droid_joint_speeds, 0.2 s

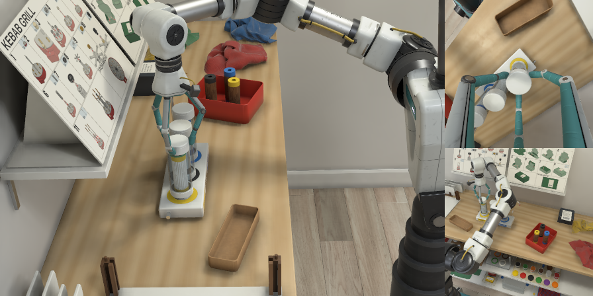R joints 120 15 -104 62 -67 94 -154, 630 1 190, 0 0 -100, 95 33 0, 52, tips 0 -32 199, 28 16 199, -29 16 199. Torso joints 271. Base. Camera 401 1331 1042, 8 -84 -54, -100 -6 -5

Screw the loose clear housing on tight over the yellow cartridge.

[0.03, 0.00, -0.05, 0.00, 0.05, -0.03, 0.79, 0.79, 0.000, 0.010, -0.003, -0.016, -0.004, -0.005, 0.011, -0.006, -0.006, 0.000, 0.000, 0.000, 0.00]
